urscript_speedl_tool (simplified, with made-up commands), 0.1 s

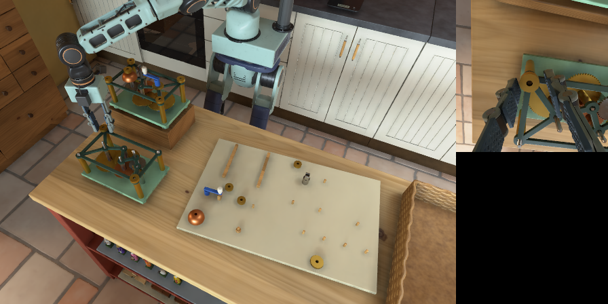R -403 745 719, 0 100 -1, 100 0 -4, 38. Base. Camera 1703, 1 77 63, 100 -1 0

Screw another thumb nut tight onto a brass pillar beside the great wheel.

speedl(in_tool([0.003, -0.007, 0.000, -0.02, 0.01, -1.80]), a=5)
rq_move(185)
set_base([0.000, 0.000, 0.00])
